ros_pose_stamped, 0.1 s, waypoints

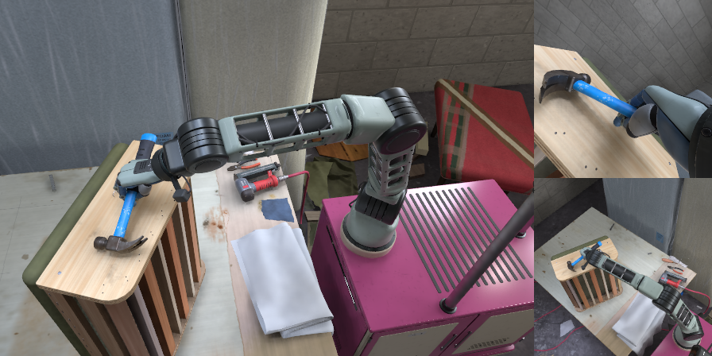R 962 102 516, 26 -6 -96, 95 -19 27, 0, tips 11 48 97, 17 36 100, 2 47 104, -10 45 100, -23 51 91. Camera 826 672 1167, -17 -67 -73, -98 19 5
pose: {position: {x: 0.9618, y: 0.1023, z: 0.5162}, orientation: {x: 0.766, y: 0.629, z: 0.081, w: 0.108}}
gripper: {position: 0.0000}
thumb: {thumb_x: 0.0107, thumb_y: 0.0477, thumb_z: 0.0969}
index: {index_x: 0.0170, index_y: 0.0355, index_z: 0.0999}
middle: {middle_x: 0.0019, middle_y: 0.0467, middle_z: 0.1038}
ring: {ring_x: -0.0096, ring_y: 0.0450, ring_z: 0.0996}
little: {little_x: -0.0230, little_y: 0.0510, little_z: 0.0908}

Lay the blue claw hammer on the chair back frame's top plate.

pose: {position: {x: 0.9582, y: 0.1048, z: 0.5136}, orientation: {x: 0.772, y: 0.627, z: 0.061, w: 0.089}}
gripper: {position: 0.0203}
thumb: {thumb_x: 0.0117, thumb_y: 0.0170, thumb_z: 0.1044}
index: {index_x: 0.0190, index_y: 0.0532, index_z: 0.1063}
middle: {middle_x: 0.0019, middle_y: 0.0527, middle_z: 0.1048}
ring: {ring_x: -0.0106, ring_y: 0.0522, ring_z: 0.1015}
little: {little_x: -0.0231, little_y: 0.0550, little_z: 0.0918}
